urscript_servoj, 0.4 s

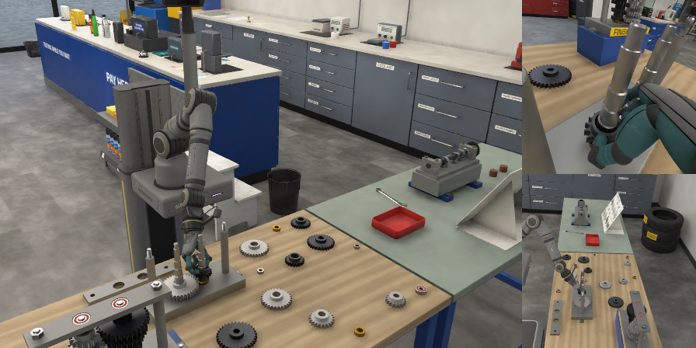R joints -13 40 -33 115 -4 -14 78, 550 -162 888, 49 20 -85, 38 -93 -1, 20, tips 14 16 91, 14 61 92, 5 38 53. Torso joints 575. Base. Camera 1614 -727 1733, -74 53 -41, 59 81 0
servoj([-0.2212, 0.7032, -0.5754, 2.0034, -0.0703, -0.2478, 1.3613])
rq_move(191)
set_thumb([0.014, 0.016, 0.091])
set_index([0.014, 0.061, 0.092])
set_middle([0.005, 0.038, 0.053])
set_torso([0.575])
set_base([0.000, 0.000, 0.0000])

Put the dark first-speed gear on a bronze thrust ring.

servoj([-0.2147, 0.7451, -0.5648, 1.9946, -0.0553, -0.2764, 1.3661])
rq_move(239)
set_thumb([0.014, 0.025, 0.088])
set_index([0.016, 0.051, 0.088])
